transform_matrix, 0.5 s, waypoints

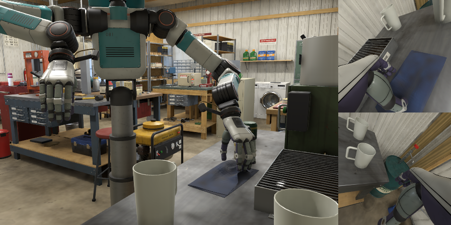R 517 -153 222, 0 0 -100, 100 0 0, 93, tips 15 -10 122, 21 103 119, 4 105 123, -13 105 119, -28 101 98. L 500 306 48, -4 -11 -99, -98 -18 6, 70, tips 15 -5 122, 21 -90 123, 4 -90 123, -13 -90 120, -27 -90 104. Camera 1222 -47 331, -96 21 -16, 21 98 -1
right matrix: 0.000 1.000 -0.001 0.517 1.000 0.000 0.000 -0.153 0.000 -0.001 -1.000 0.222; gripper: 0.093; thumb: 0.015 -0.010 0.122; index: 0.021 0.103 0.119; middle: 0.004 0.105 0.123; ring: -0.013 0.105 0.119; little: -0.028 0.101 0.098
left matrix: 0.184 -0.982 -0.036 0.500 -0.978 -0.180 -0.105 0.306 0.097 0.055 -0.994 0.048; gripper: 0.070; thumb: 0.015 -0.005 0.122; index: 0.021 -0.090 0.123; middle: 0.004 -0.090 0.123; ring: -0.013 -0.090 0.120; little: -0.027 -0.090 0.104

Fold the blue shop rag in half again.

right matrix: 0.000 1.000 -0.001 0.516 1.000 0.000 0.000 -0.153 0.000 -0.001 -1.000 0.222
left matrix: -0.181 -0.983 -0.020 0.491 -0.982 0.182 -0.040 0.306 0.043 0.013 -0.999 0.050; ring: -0.013 -0.091 0.120
